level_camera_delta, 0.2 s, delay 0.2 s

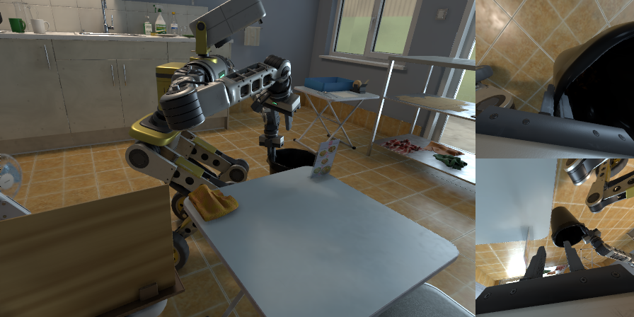R 156 275 887, 24 86 45, -76 -12 63, 36. L 193 585 1287, 11 99 -6, 86 -12 -49, 6. Base. Camera 1012, 2 41 91, 100 -4 0

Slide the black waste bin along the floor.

R500500500 L501499500499500499494 B498500493
